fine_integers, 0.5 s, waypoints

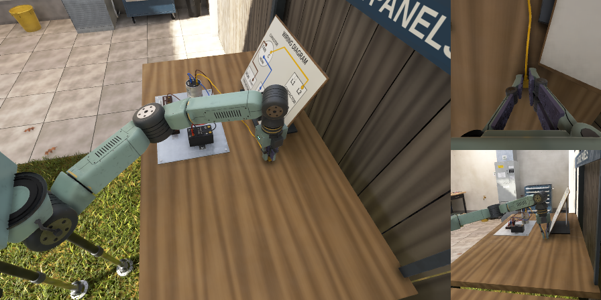R 873 14 875, 8 1 -100, 100 -1 8, 10. Base. Camera 541 -371 1522, 25 57 -79, 91 -41 -1
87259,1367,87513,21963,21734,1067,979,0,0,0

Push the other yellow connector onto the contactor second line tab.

79785,3593,93028,25184,14635,5447,0,-11,3,1
